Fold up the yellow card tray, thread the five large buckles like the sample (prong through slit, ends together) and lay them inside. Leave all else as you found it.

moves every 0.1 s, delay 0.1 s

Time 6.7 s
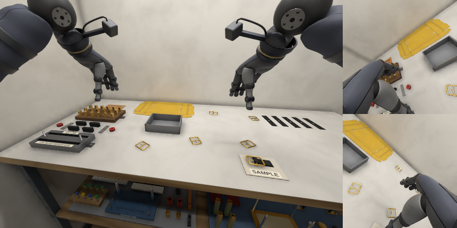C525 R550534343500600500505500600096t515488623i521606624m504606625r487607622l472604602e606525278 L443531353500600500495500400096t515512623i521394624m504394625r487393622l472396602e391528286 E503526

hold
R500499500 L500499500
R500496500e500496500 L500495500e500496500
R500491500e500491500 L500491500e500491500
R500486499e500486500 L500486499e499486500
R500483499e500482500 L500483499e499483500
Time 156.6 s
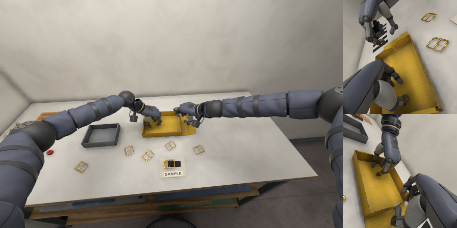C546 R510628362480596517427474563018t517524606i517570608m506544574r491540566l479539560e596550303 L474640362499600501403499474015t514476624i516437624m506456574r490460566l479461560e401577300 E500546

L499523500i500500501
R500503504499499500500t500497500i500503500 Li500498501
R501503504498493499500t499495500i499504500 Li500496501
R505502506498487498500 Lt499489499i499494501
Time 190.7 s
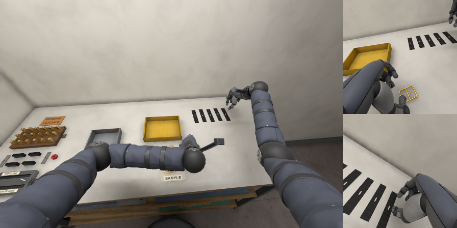C546 R584636395489599499493501600011t515528624i515565626m506543574r490540566l479539559e579598294 L527640325539591516537500407028t516483607i516424607m506457574r490459566l478461560e437602296 E500546

R502529500 L500528499500498500500e502509493
R500522500 L500521499
R499516499500500499500 L500514499
R500511499 L500509500
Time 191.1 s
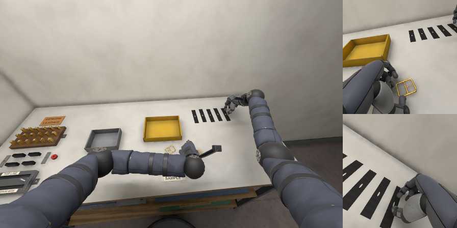C546 R585647395488599498491501600011t515528624i515565626m506543574r490540566l479539559e578598294 L527651324539591517540500408028t516483607i516424607m506457574r490459566l478461560e438606293 E500546

R500508500 L500506500
R500505500 L500504500
R500505500
R500505500
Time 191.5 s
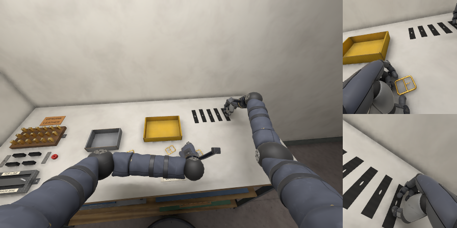C546 R585650395489599499491500600011t515528624i515565625m506543574r490540566l479539559e578598295 L527654324539591517540500408027t516482606i516424607m506457574r490459566l478461560e438607293 E500546

Ri499502500
Rt501500500
Rt500506500i500496500 Lt501496500i501505500
Rt500505500
Rt500506500i500495500 Lt500496500
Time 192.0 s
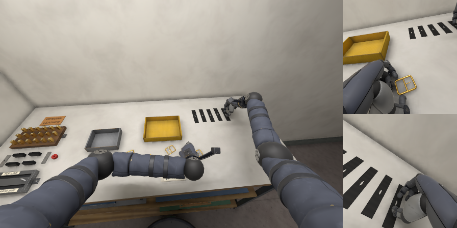C546 R585650395489599499491500600011t515528624i515565625m506543574r490540566l479539559e578598295 L527654324539591517540500408027t516482606i516425607m506457574r490459566l478461560e438607293 E500546

Rt500506500i500495500 Li500505500
Rt500501500i500495500 Lt499498500
Ri501495500 Lt499500500i500500501
Ri501494500 Li500501499m500500499r500500499l501500499
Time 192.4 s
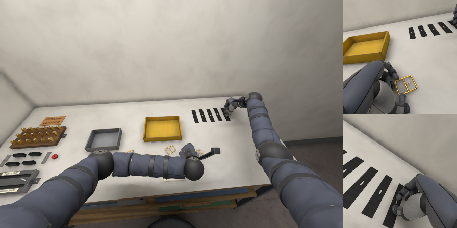C546 R585650395489599498491501600005t515531625i516558626m506543574r490540566l479539559e578598296 L527654324539591517540500408021t517479607i517430608m506457574r490459566l478461560e438607293 E500546

Ri501494500 Lt500497499i501504499m500500497r500500497l501500497
Ri500494499 Lt500495499i501505498
Ri501494498 Lm500500497r500500497l501500497
Rt501506499 Lt500494498i501507498m500500497r499500497l501500497
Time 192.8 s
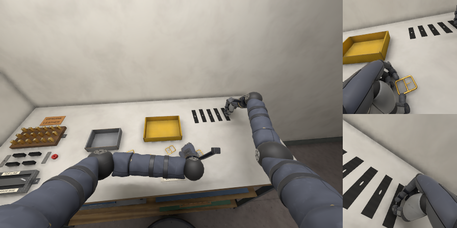C546 R585650395489599498491501600002t515530625i517552626m506543574r490540566l479539559e578598295 L527654324539591517540500408021t517479607i517430607m506456572r491459564l479461558e438607293 E500546

Rt501510498i501494498m500500498r500501498l500500499 Lt499494498m500500497
Rt500508499i500500501m500501500r500501500l500500501 Lm500500497r500500497l500500498
Rt500505500m500500501r500500501l500500501 Lm500500497l500500498
Rt500505500i500499500m500500501 Lm500500497r500499497l500500498
